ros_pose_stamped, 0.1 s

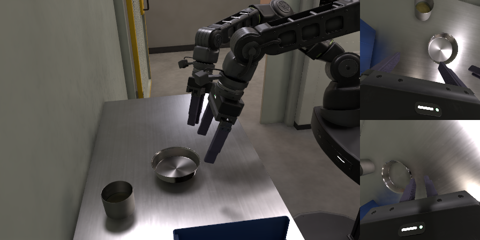R 636 -67 1008, 24 23 -94, -47 -82 -32, 26. L 635 157 1071, 34 -2 -94, -3 -100 1, 110. Camera 750 789 1514, -7 -86 -50, -99 11 -5
right_pose: {position: {x: 0.6358, y: -0.0667, z: 1.0082}, orientation: {x: -0.951, y: 0.258, z: -0.086, w: 0.146}}
right_gripper: {position: 0.0258}
left_pose: {position: {x: 0.6346, y: 0.1571, z: 1.0706}, orientation: {x: 0.984, y: -0.012, z: 0.175, w: 0.008}}
left_gripper: {position: 0.1100}

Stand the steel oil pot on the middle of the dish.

right_pose: {position: {x: 0.6146, y: -0.1096, z: 1.0165}, orientation: {x: -0.951, y: 0.258, z: -0.083, w: 0.145}}
left_pose: {position: {x: 0.6754, y: 0.1631, z: 1.0620}, orientation: {x: 0.966, y: -0.020, z: 0.258, w: 0.013}}
